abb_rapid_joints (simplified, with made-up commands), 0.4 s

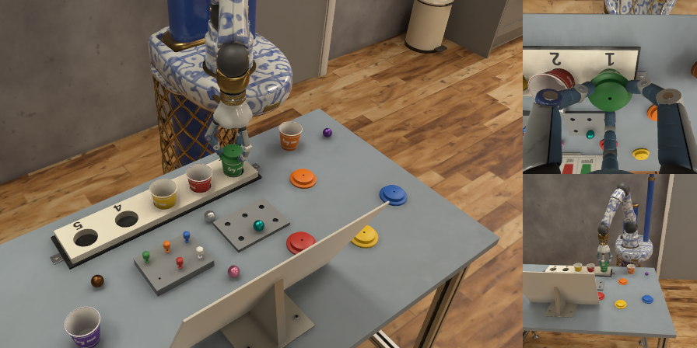R joints 28 21 -5 123 3 36 -96, 377 -199 94, 0 0 -100, 48 88 0, 51, tips 0 -32 146, 30 17 147, -29 18 147. Torso joints 581. Base. Camera 1256 -789 949, -59 46 -66, 59 81 4
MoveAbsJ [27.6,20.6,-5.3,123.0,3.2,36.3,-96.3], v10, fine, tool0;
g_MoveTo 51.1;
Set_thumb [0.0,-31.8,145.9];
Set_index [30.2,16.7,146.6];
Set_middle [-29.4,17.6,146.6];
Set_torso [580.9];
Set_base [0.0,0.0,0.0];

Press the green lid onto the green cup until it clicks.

MoveAbsJ [27.5,20.3,-5.3,122.9,3.0,36.7,-96.1], v10, fine, tool0;
g_MoveTo 36.7;
Set_thumb [0.0,-25.4,144.3];
Set_index [18.0,10.9,143.0];
Set_middle [-18.1,10.9,143.1];
Set_base [0.0,0.1,0.0];
